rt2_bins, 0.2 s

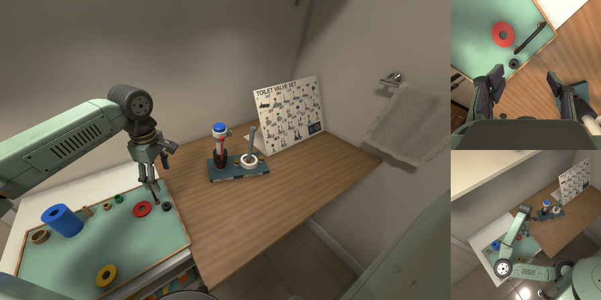R 645 -57 932, 0 -1 -100, 73 -69 1, 77. Base. Camera 229 -44 1342, 65 -40 -64, -52 -85 0

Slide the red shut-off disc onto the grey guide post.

0 132 162 120 127 129 166 91 128 128 128
